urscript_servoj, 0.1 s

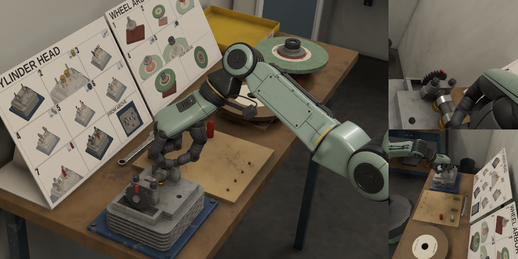R joints -2 19 90 35 -86 -55, 629 151 110, 3 7 -100, 46 88 7, 1, tips 18 41 129, 25 68 131, 8 54 76, -13 51 67. Torso joints 774. Camera -163 904 918, 59 -60 -55, -69 -72 5
servoj([-0.0362, 0.3278, 1.5694, 0.6112, -1.5029, -0.9683])
rq_move(253)
set_thumb([0.018, 0.041, 0.129])
set_index([0.025, 0.068, 0.131])
set_middle([0.008, 0.054, 0.076])
set_ring([-0.013, 0.051, 0.067])
set_torso([0.774])

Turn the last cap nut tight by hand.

servoj([-0.0388, 0.3192, 1.5811, 0.5898, -1.4766, -0.9232])
rq_move(255)
set_thumb([0.024, 0.061, 0.117])
set_index([0.029, 0.048, 0.118])
set_middle([0.008, 0.053, 0.076])
